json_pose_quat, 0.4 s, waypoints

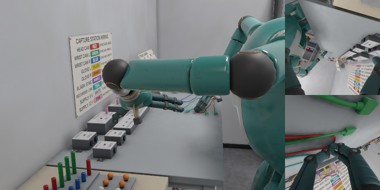R 311 -394 819, 48 57 -66, -42 81 40, 0, tips 0 -3 145, 12 1 143, -12 3 145. L 410 301 1000, -13 -73 -67, 96 6 -26, 126, tips 0 101 126, 12 -102 129, -12 -102 128. Base. Camera 209 1140 1275, 24 -94 -24, -97 -24 -3
{"right": {"position": [0.311, -0.394, 0.819], "rotation": [0.308, -0.139, 0.901, 0.271], "gripper": 0.000, "thumb": [0.000, -0.003, 0.145], "index": [0.012, 0.001, 0.143], "middle": [-0.012, 0.003, 0.145]}, "left": {"position": [0.410, 0.301, 1.000], "rotation": [0.202, 0.588, 0.698, -0.355], "gripper": 0.126, "thumb": [0.000, 0.101, 0.126], "index": [0.012, -0.102, 0.129], "middle": [-0.012, -0.102, 0.128]}, "base": [0.000, 0.000, 0.000]}

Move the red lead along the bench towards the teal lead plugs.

{"right": {"position": [0.313, -0.351, 0.815], "rotation": [0.308, -0.140, 0.901, 0.272], "thumb": [0.000, 0.007, 0.139], "index": [0.012, -0.004, 0.142], "middle": [-0.012, -0.004, 0.142]}, "left": {"position": [0.411, 0.301, 1.000], "thumb": [0.000, 0.103, 0.125]}}
